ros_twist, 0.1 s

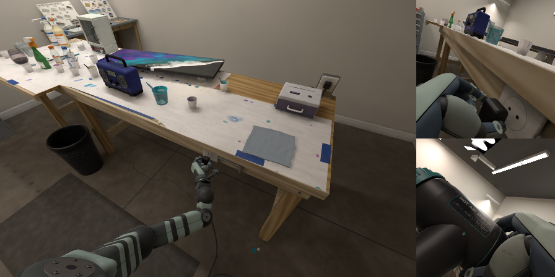R 272 -337 1102, 10 75 -66, 48 55 69, 59, tips 13 5 104, 19 82 106, 3 72 105, -12 68 104. L 619 197 780, 94 -17 -31, -21 -97 -12, 18, tips 12 -18 104, 12 -60 105, 5 -38 53, -9 -36 47. Base. Head 18 44. Camera 131 22 1425, 68 22 -70, 31 -95 0

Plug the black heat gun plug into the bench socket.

right_twist: {linear: {x: 0.000, y: 0.000, z: 0.000}, angular: {x: 0.00, y: 0.00, z: 0.00}}
right_gripper: {position: 0.044}
right_thumb: {thumb_x: 0.000, thumb_y: 0.000, thumb_z: 0.000}
right_index: {index_x: 0.000, index_y: 0.000, index_z: 0.000}
right_middle: {middle_x: 0.000, middle_y: 0.000, middle_z: 0.000}
right_ring: {ring_x: 0.000, ring_y: 0.000, ring_z: 0.000}
left_twist: {linear: {x: 0.016, y: -0.001, z: 0.000}, angular: {x: 0.00, y: 0.00, z: 0.00}}
left_gripper: {position: 0.004}
left_thumb: {thumb_x: 0.000, thumb_y: 0.000, thumb_z: 0.000}
left_index: {index_x: 0.000, index_y: 0.000, index_z: 0.000}
left_middle: {middle_x: 0.000, middle_y: 0.000, middle_z: 0.000}
left_ring: {ring_x: 0.000, ring_y: 0.000, ring_z: 0.000}
cmd_vel: {linear: {x: 0.000, y: 0.000}, angular: {z: 0.00}}
head: {pan: 0.00, tilt: 0.00}
